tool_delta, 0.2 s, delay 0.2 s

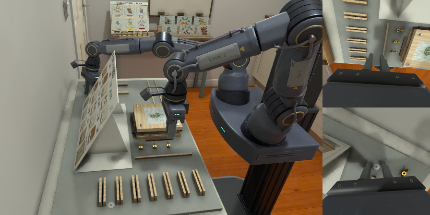R -315 630 1093, -17 97 -15, -64 0 76, 31. L 61 497 645, -1 100 0, -18 0 98, 20. Base. Camera 656, 4 53 85, 100 -7 0

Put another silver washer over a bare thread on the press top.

R499499503500500500469 L500500500 B500500500
